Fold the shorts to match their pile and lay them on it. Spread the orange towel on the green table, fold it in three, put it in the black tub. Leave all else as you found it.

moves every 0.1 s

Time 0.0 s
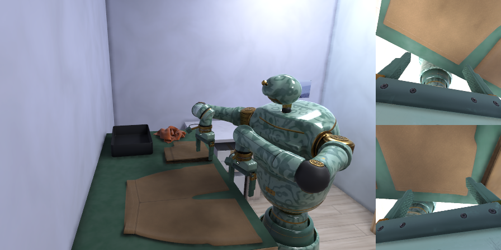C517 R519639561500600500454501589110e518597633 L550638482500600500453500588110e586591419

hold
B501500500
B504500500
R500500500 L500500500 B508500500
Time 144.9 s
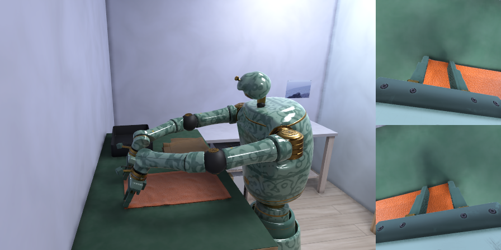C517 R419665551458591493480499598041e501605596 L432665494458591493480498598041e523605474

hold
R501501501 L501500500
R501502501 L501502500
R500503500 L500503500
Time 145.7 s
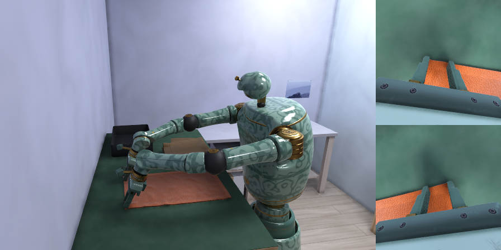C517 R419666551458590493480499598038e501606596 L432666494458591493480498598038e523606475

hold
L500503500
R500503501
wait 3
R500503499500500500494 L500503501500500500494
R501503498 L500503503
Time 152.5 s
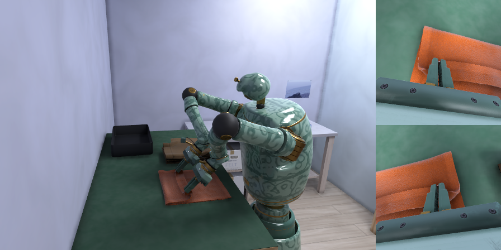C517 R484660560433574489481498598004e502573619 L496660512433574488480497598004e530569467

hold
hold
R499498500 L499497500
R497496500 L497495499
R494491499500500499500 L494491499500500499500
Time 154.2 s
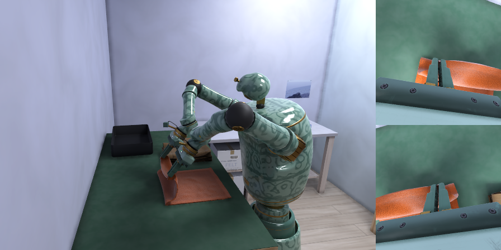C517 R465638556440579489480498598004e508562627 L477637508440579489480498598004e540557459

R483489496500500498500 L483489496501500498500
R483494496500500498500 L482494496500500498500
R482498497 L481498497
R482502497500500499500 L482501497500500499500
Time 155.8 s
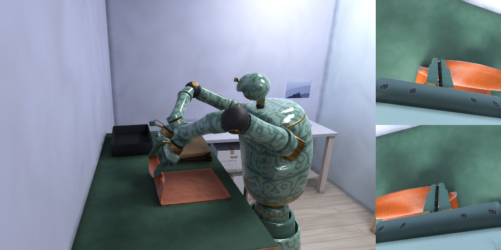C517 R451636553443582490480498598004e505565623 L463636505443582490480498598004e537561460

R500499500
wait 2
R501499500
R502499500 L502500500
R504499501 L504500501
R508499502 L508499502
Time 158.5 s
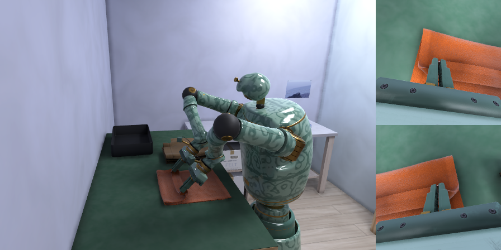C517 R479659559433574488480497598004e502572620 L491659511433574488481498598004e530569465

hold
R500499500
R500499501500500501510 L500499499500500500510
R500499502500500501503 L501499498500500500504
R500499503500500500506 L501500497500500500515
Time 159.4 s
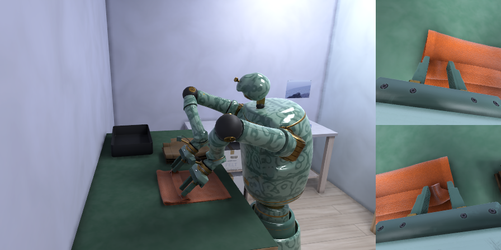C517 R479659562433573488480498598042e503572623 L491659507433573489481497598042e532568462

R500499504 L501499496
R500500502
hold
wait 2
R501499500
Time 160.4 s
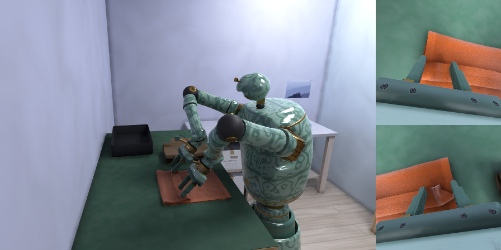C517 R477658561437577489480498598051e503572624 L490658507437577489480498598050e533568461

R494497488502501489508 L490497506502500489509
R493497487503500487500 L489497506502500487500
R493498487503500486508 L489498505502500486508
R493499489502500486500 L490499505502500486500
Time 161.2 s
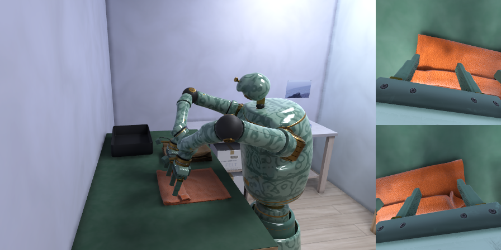C517 R471658553473596496480498598076e502573619 L481658510473596495480500598076e532569462

R495505500502500485504 L495505499503500486504
R498506500502500485500 L498506499502500486500
R501508500502500487500 L501509500502500487500
R502511500502500490500 L502511501502500489500
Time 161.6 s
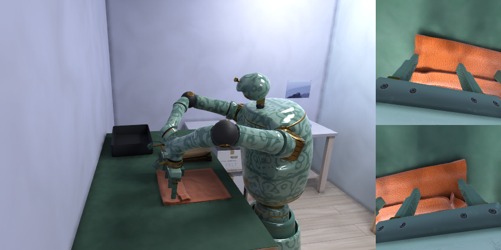C517 R470662553494600499480500598080e500578616 L480662510493600498480500598080e529574463

R502511501502500493500 L502511501501500492500
R502509501501500496500 L502509501501500496500
R501505501500500498500 L502505500501500498500
hold
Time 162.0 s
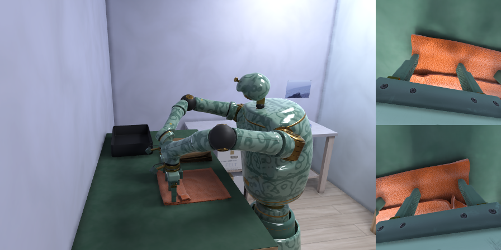C517 R471665554500600500479500598080e500582614 L481665510500600500480500598080e527578465

hold
hold
R502499500 L502499500
R504499501 L504499501
R506499501 L506500501
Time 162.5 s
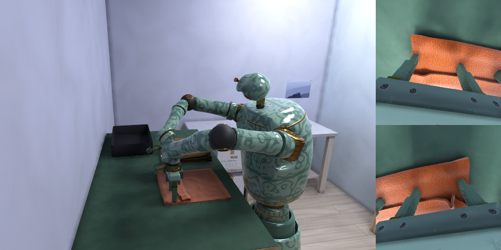C517 R472665554500600500480500598080e500582615 L482665510499600500480500598080e527578464

R509500502 L508500502
R511500502 L510499502
R512499502 L512499502
R512499503 L513500502
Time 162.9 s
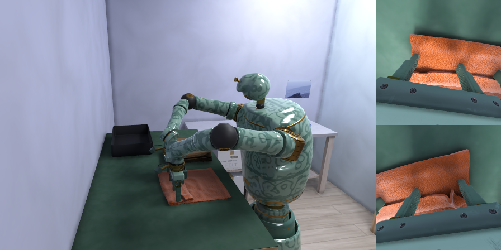C517 R476665554500600500480500598080e500581616 L486665511499600500480500598080e528577463

R512500503 L513500502
R512500502 L512499503
R512499502 L512499503
R512499503 L513499502
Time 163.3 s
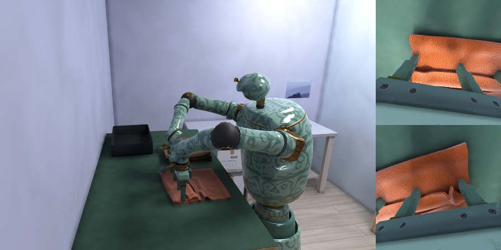C517 R481665556500600500480500598080e500580619 L491665512499600500480500598080e529576462

R512499503 L513500502
R512500502 L512500502
R512500502 L512499502
R513499502 L512499503e502494500
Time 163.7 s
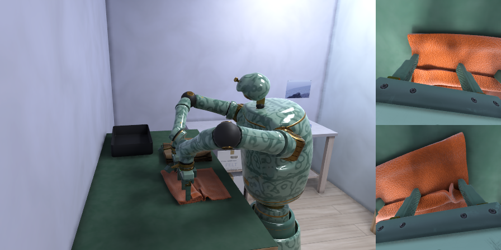C517 R486665557500600500480500598080e501579620 L496665513499600500480500598080e530575460

R513499503 L512500503
R512500503 L512500502
R511500502 L512499502
R512499502 L512499502
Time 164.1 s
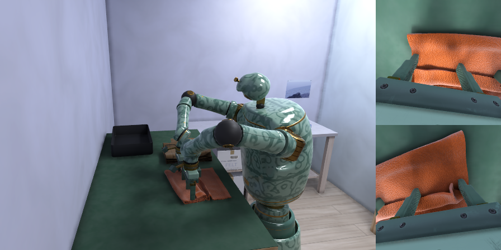C517 R491665558500600500480500598080e501578622 L501665514499600500480500598080e531573460

R512499503 L513500503
R512500503 L513500503
R513500502 L512499502
R512499502 L512499502
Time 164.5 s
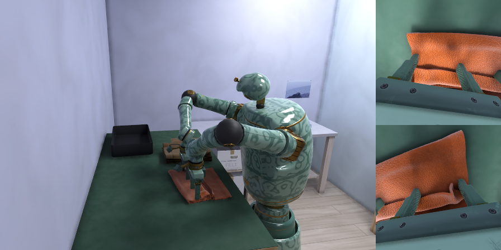C517 R497665559500600500480500598080e501577623 L507665515499600500480500598080e532572459

R512499502 L512499502
R511500502 L510500502
R509500502 L509500502
R506500502 L507500502
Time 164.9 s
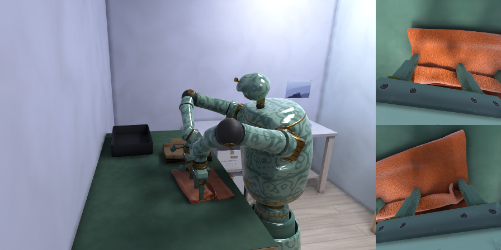C517 R501665559500600500480500598080e502577624 L511665516499600500480500598080e532571459

R504499501 L504499501
hold
R501500500 L501500500
R501500500 L501500500
hold
R500499500
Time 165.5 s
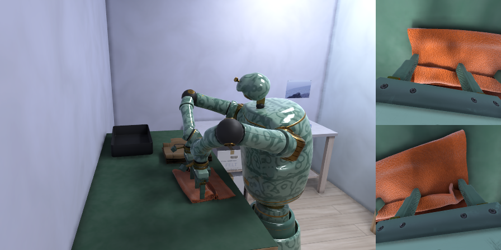C517 R501665560500600500480500598080e502577624 L512665516500600500480500598080e532571459

R498497499 L499497500499499500500
R496494499 L497494500
R494489498 L494489499500500499500
R492485498500499500497 L492485498
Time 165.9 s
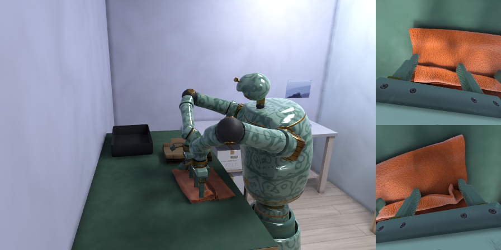C517 R500663559500600500480500598080e502576624 L510663516500600499479501598080e533570459

R493481499500498500496 L494481498500501499500
R496479502500498499495 L498479499500502499491
R501477506500495498500 L505477499500505498500
R506476509501492497493 L511476498500508496492
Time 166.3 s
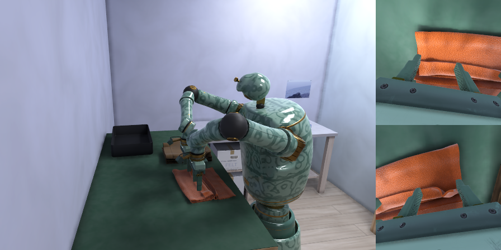C517 R498654560502600500475500597072e504571627 L509654515502600500483501599071e535565458

R510476511502491496500 L516476497500509495500
R513479512502490496494 L519479497500509495494
R515486512501490496500 L520486498500509495500
R516492511502490496496 L520492499500510495496
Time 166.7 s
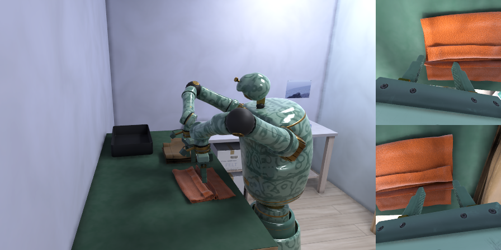C517 R503645565507600503461500592059e507566632 L517645514509600499497501600059e540561455

R516497510502490496500 L521496499500510495500
R518499509502489496497 L522499500499510495496
R520500509503488496500 L523501501499511495500e499498504
R520501509503489497496 L525502502499511495497e499497504
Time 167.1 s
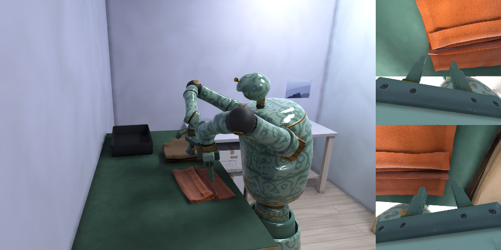C517 R511645569512599508446500584052e508565633 L526645515516599496513502599051e540560455

R522503509503489497500 L526503502499510495500e498499503
R523504509503489496497 L526504502499510495497e497499505
R521505508502490496500 L524505503499509495500
R519506506502491497500 L522505503500508496500
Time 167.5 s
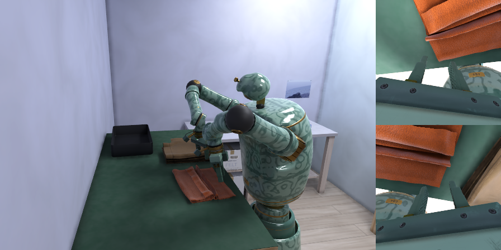C517 R520646573515598514433500574045e508565632 L537647516522597492528502596045e539560458

R514505504501494498500 L516504502500506497500
R509503502501497499500 L510503501
R505501501500498499500e501497496 L505502501500501499500
Re501497499
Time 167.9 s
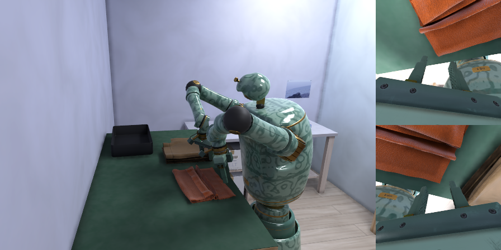C517 R524648574516597516428500569045e507565631 L542648516524596491534501594045e538561459

R500499500500500500500 L500499500
hold
hold
hold
R501502500 L501502500
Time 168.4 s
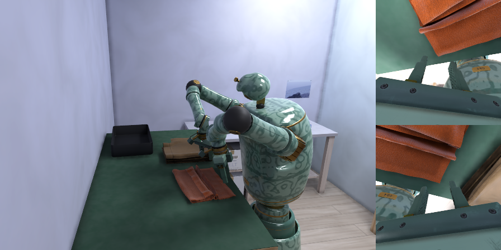C517 R524648574516597516428500569045e508564631 L542648516525596491534500594045e538561459

R502505500 L501505500
R503509500 L502509501
R504512500 L502513501
R504516500 L503516501
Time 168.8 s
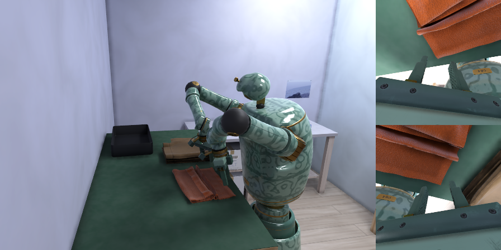C517 R525652574516597516428500569045e506567630 L543652517525596491534500594045e536563460

R505518500 L503518502
R505519501 L504519502
R505518500 L503518501501500501500
R505516500500501501500 L503517501
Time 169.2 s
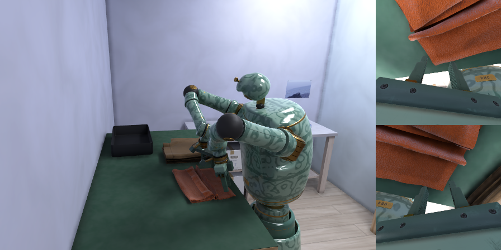C517 R527660574516597516428500569045e504572627 L544661517524597491534500594045e532568462

R504514500 L503514501
R503510500 L502509501
R502506500 L501506501
hold
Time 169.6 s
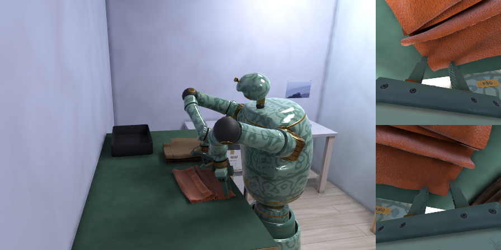C517 R528665574515597516428500570045e502575625 L544665518524597491534500594045e530572463

hold
hold
R500500500 L501500500
R500501500 L501501500
R501502500 L500502500
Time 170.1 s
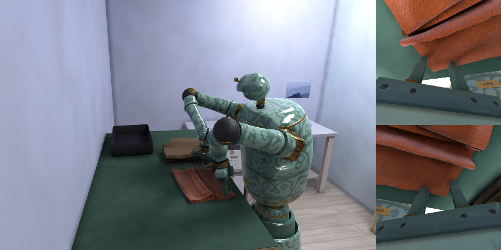C517 R528666574515597516428500570045e502575625 L545666518524597491534500594045e530572463

R501502500 L500502500
R500502500 L501502500500500500497
R500502500500500500497 L501502500
R501502500500500500509 L500502500
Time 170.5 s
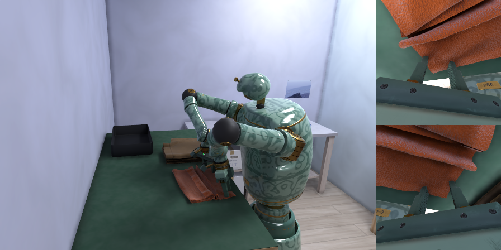C517 R528667574515597516428500570042e502576625 L544667518524597491534500594042e530572463

hold
hold
R500502501
L500502500500500500503
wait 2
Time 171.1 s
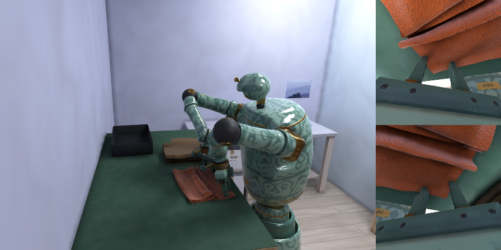C517 R528667574515598516428500570044e502576625 L544667518524597491534500594045e530573463

L501502500500500500497
hold
hold
hold
hold
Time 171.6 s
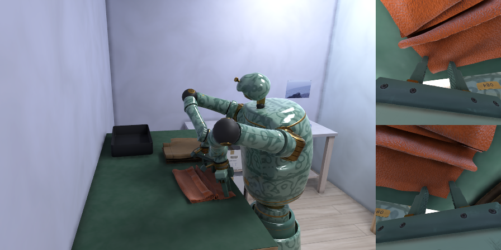C517 R528667574515598516428500570044e502576625 L545667518524597492534500594042e530573463

R501501500500500500494 L500502500499500500494
R501502499 L500502501
R501502498 L500501502500500500494
R500501497500500500494 L500502503
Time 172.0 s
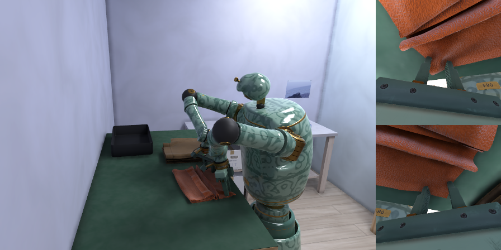C517 R528667573515598516428500570032e502576625 L544667518524597491534500594030e529572464

R500502497 L499502503500500500494
R501502498500500500494
R501501497 L500502503500500500494
R501502497500500500494 L500502504
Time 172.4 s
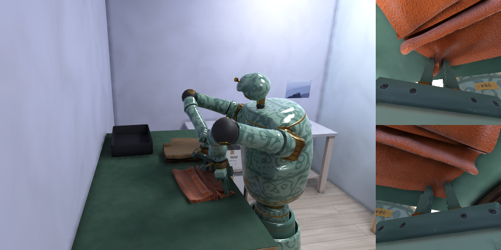C517 R529667572515598516428500570020e502576623 L544667520524597491534500594018e529573465

R500502497 L500501503500500500494
R500501498500500500494
L500502500500500500496
R500502500500500500495
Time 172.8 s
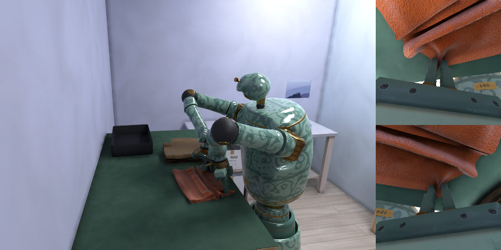C517 R529667572515597516428500570009e501576622 L544667520524597491534500594008e528573466

L500502500500501500497
R500502501500500500497
L500502499500500500500
R500501501500500500497
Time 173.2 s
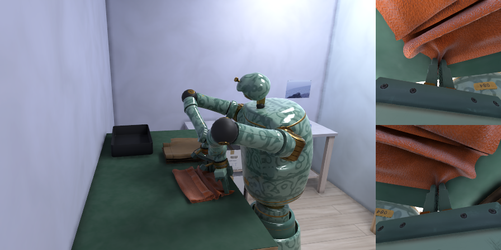C517 R529667571515598516428500570004e501576623 L544667520524597491534500594005e528573466

hold
R500502501
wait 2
R499498501500501500504 L499498499500500501500
R498494501 L498494499500499501500
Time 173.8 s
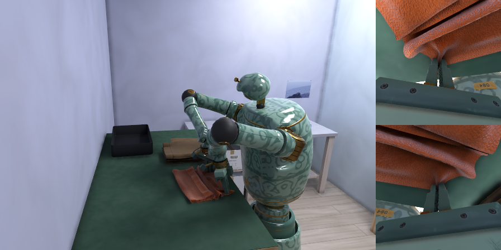C517 R529667571516598515429500570004e502576623 L544666520524597492534500594005e529573465

R497487500500502502500 L497487498500498502500
R497479500499504503500 L496480497500497503500
R496474500499505503500 L495474496500497503500
R494472500499505503500 L493472496500496503500
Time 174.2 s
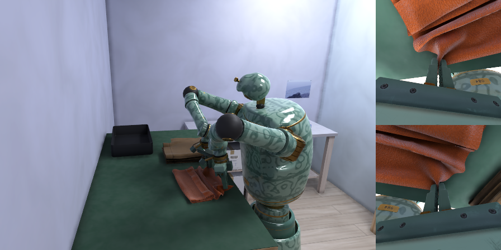C517 R527659571513598513432500574004e504571627 L542658519520598493530500595005e533567462

R493471500499505503500 L492471496500496504500
R493470500498505503500 L492471496500496504500
R493470500498505503500 L492472496500496504500
R492471500499505503500 L491472495500496504500
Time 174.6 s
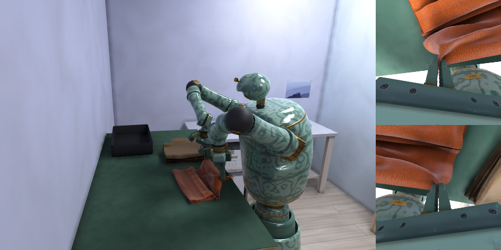C517 R524646571510599508438500578004e508564633 L538646518514599496524501597005e540559456

R491472500499505503500 L491472495500496504500
R491472500499505504500 L491472495500496504500
R491471500499505504500 L489472495500496504500
R490471500499506505500 L488472494499496505500e517484496
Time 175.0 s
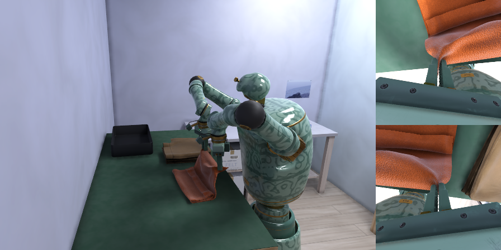C517 R520633570505600505444499583004e513558637 L533633516508600498518501598006e547554452

R489472500499506505500 L488472494499496505500e517484498
R489473500499505505500 L488472495499496505500
R488473500500505505500 L487473494499496505500
R488472500500505504500 L486473494499496505500
